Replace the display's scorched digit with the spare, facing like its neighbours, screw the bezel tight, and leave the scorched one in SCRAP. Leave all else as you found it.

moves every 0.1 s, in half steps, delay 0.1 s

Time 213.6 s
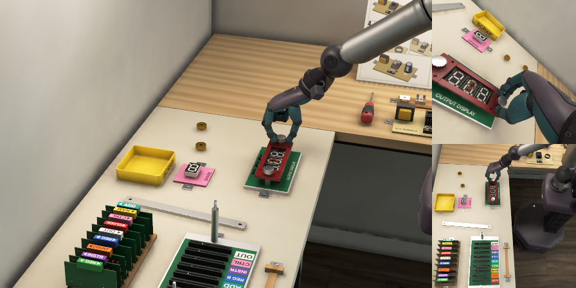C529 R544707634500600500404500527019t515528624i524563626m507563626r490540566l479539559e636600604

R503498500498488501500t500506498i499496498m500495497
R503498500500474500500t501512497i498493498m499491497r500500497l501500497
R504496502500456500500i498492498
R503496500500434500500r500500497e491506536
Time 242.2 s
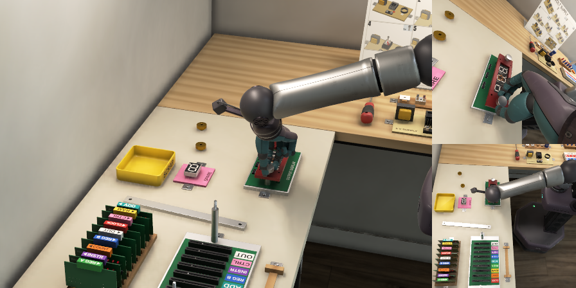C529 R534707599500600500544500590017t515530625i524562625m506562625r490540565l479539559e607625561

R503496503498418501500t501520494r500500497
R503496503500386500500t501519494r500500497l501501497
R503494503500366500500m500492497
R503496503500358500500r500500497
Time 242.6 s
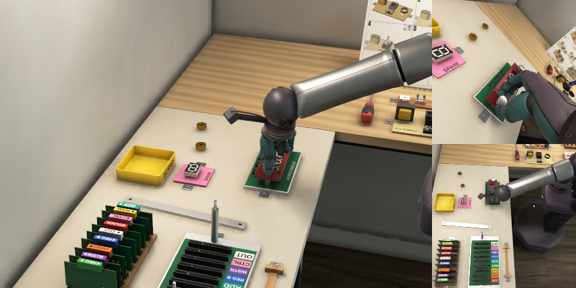C529 R534707599500600500496500600016t516531625i524562625m506562625r490540561l479539555e615617563

R503496503500354500500r500500497l500500498
R503496500500358503500
R503496500500380503500t500519494m500493497r500501498l500500498
R503496500500406503500
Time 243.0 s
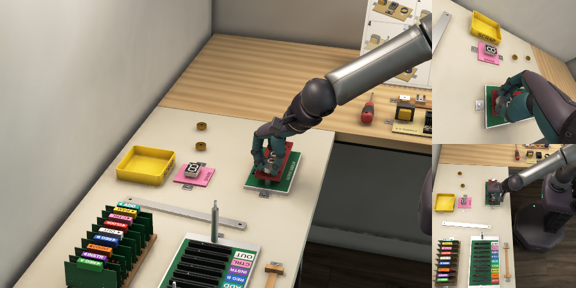C529 R534707599501600500423501564016t517531625i524562625m506561625r491540558l479540553e629606578

R501496502500424503500
R501496502500432503500t499518494r499501499l500501499
R501496502498438501500
R501496502500440500500
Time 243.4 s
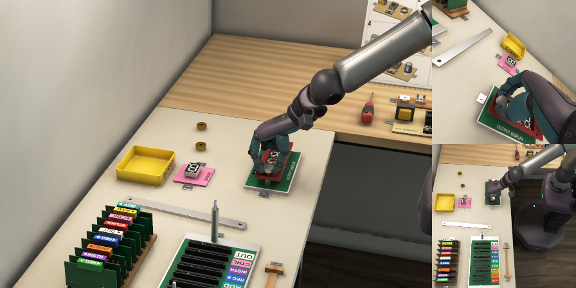C529 R535707599501600500403501523016t516531625i524562625m506562625r490541557l479540552e632602592

R501496502500444500500r500501499l500501499
R501496502501444502500
R501496502500444503500
R501498502498440501500
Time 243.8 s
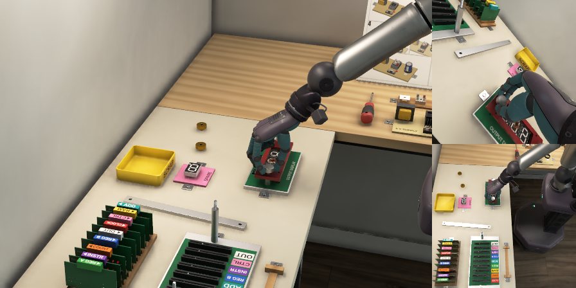C529 R535707599501600501400501490016t516531625i524562625m506562625r490542556l478541551e632601604

R501498502498426501500e481514575
R501496502498412501500
R501496502498396501500
R500496500498380501500
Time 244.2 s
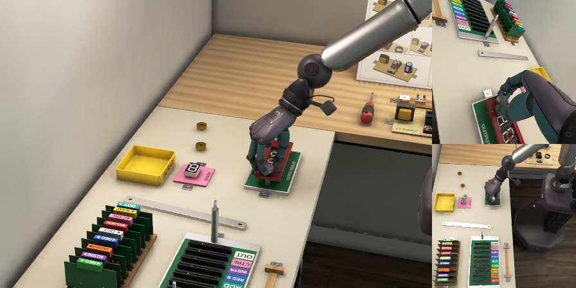C529 R534707599501600501414501449016t515531625i524562625m506562625r490542556l478541551e629603616

R500498500498366501500
R503498500498358501500
R503500500500354500500
R503500500500354500500
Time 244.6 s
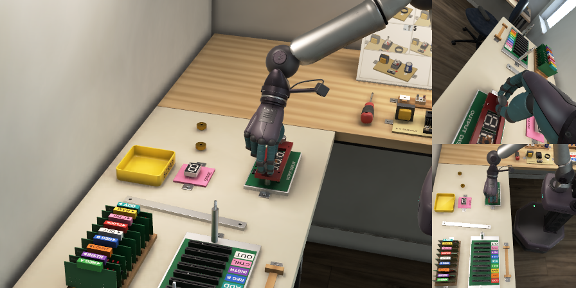C529 R534706599499600500474500403016t515531625i524562625m506562625r490542556l478541551e618612631

R503502503502354499500
R503502503502354499500
R503502503503354497500
R503502500503352497500
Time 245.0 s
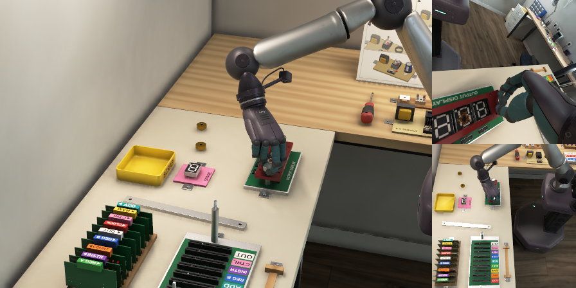C529 R534706599499600499556500417016t515531625i524562625m506562625r490542556l478541551e600625637

R503502500503352497500
R503500500504354499500
R503500500504372499500
R503498500504416499500
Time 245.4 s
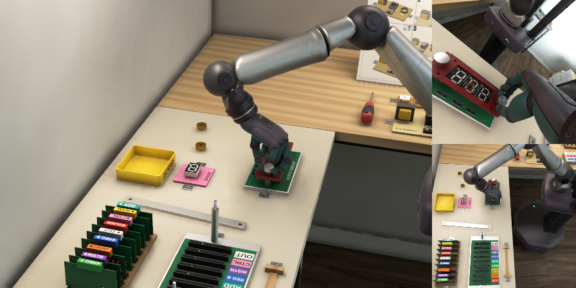C529 R534706599499600499599500488016t515531625i524562625m506562625r490542556l478541551e588634630

R503498500504458499500
hold
R503500500503496500500
hold
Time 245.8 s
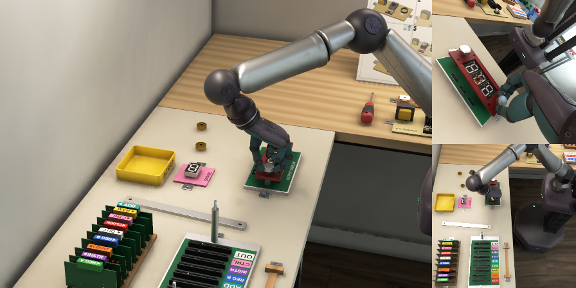C529 R534706599500600500599500515016t515531625i524562625m506562625r490542556l478541551e586635625

Rt502516495i498493498m500493497r500501500
Rt501507498i499497499m500497499
R503500500500498500500t500499500i500501500m500501500r500499500
Rt500497500i500503500m500503500r500499500
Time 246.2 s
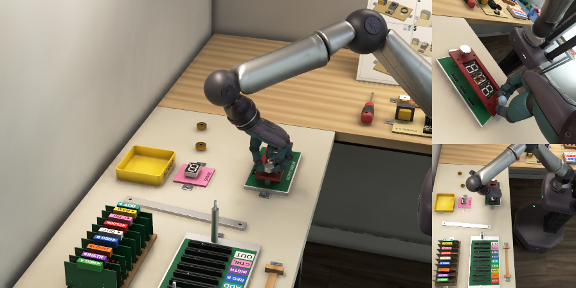C529 R534706599500600500599500515017t515530625i524562625m506562625r490543556l478541551e585635625

R503498500t500496500i500505500m500505500
R503494500500514500500t500486500i500515500m500514500r500500503l500500502
R503492500500534500500t500476499i500524500m500524500r500499503l500499503
R503490503501572502500t500478500i500522500m500522500r500499507l501498506
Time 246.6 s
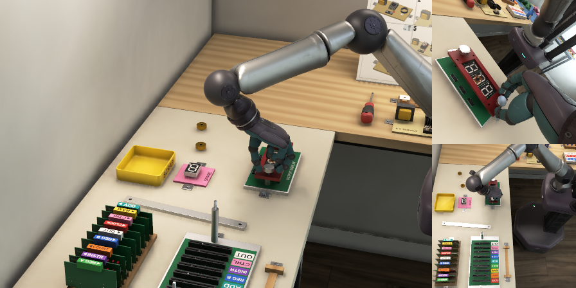C529 R534706599500600500599500512036t515521625i524572625m506572626r490542558l478541552e585635625

R503486503501606502500l500499503
R503482503500630500500t500495500
R503480503498642501500r500500502l500500502
R504482505498644501500r500500502e583438541
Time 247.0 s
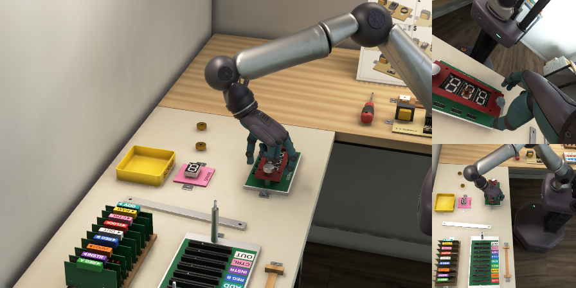C529 R534704599500600501588500453072t515503625i524590625m506590625r490541563l478540556e589633630

R506482511498646501500r500500502
R507484518497646500500l500500502
R509486526498646501500
R511492535498646501500
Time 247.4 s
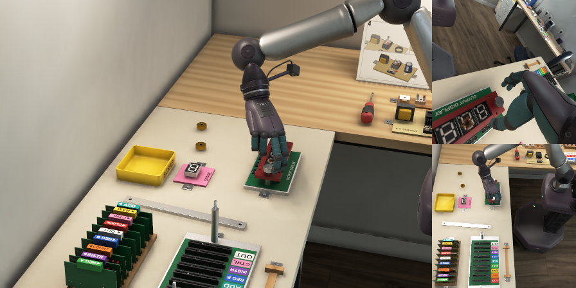C529 R535701601500600501523500403072t515503625i524590625m506591625r490541566l478540558e604621636

R513496541498646501500
R514500545498646501500l501499501
R515502547501646502500
R516504544501634502500
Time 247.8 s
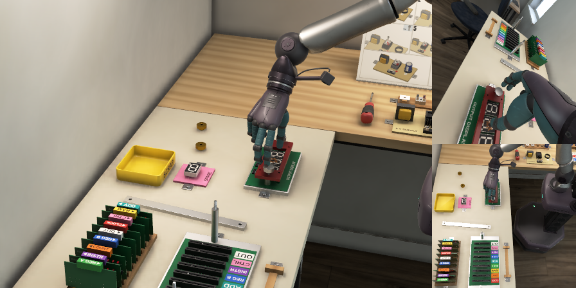C529 R536701607501600500442500419072t515503625i524590625m506591625r490541566l479539560e624608630

R513506538501618502500
R513508531501604502500
R509510524501588502500
R508508516501576502500
